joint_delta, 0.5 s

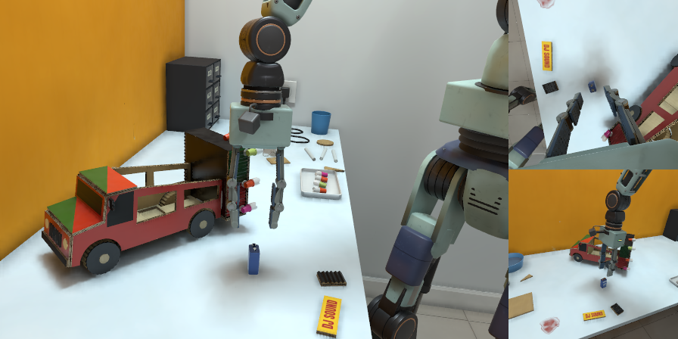R joints 30 49 9 102 -3 29 -78, 504 -168 106, 6 9 -99, 83 -55 0, 51. Torso joints 436. Camera 908 338 433, -58 -73 -36, -80 60 6

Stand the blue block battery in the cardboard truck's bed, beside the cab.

R506510504502493486486500
